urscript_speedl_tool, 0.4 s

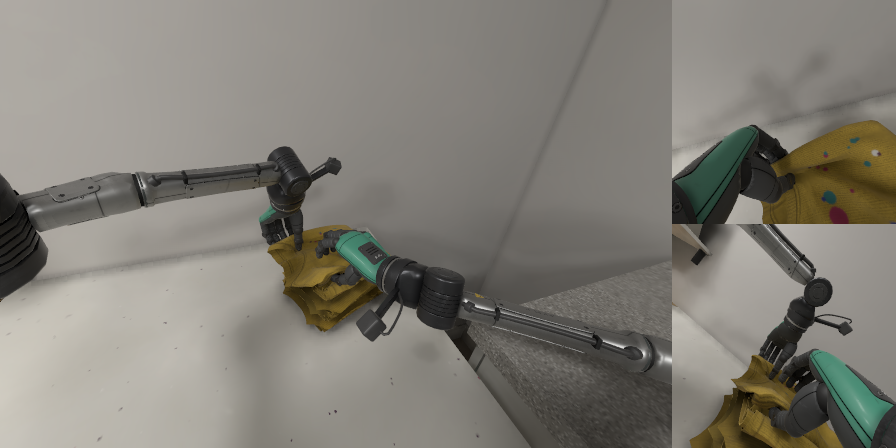R -11 334 378, -47 74 48, -46 -67 58, 38, tips 15 21 124, 21 73 125, 4 73 125, -13 72 121, -27 74 109. L -92 353 475, 18 98 -4, 62 -15 -77, 7, tips 15 -35 124, 21 -58 125, 4 -58 125, -13 -59 122, -28 -60 109. Base. Head -2 22. Camera 1270, 0 53 85, 100 -1 0

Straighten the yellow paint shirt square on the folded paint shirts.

speedl(in_tool([0.002, -0.011, 0.001, 0.00, 0.00, 0.00]), a=5) # right
rq_move(184) # right
set_thumb([0.000, 0.007, 0.000]) # right
set_index([-0.002, -0.010, 0.000]) # right
set_middle([0.000, -0.011, -0.001]) # right
set_ring([0.000, -0.004, 0.000]) # right
set_little([0.000, -0.007, 0.000]) # right
speedl(in_tool([0.000, 0.000, 0.000, 0.00, 0.00, 0.00]), a=5) # left
rq_move(255) # left
set_thumb([0.000, 0.000, 0.000]) # left
set_index([0.000, 0.000, 0.000]) # left
set_middle([0.000, 0.000, 0.000]) # left
set_ring([0.000, 0.000, 0.000]) # left
set_little([0.000, 0.000, 0.000]) # left
set_base([0.000, 0.000, 0.000])
set_head([0.00, 0.00])
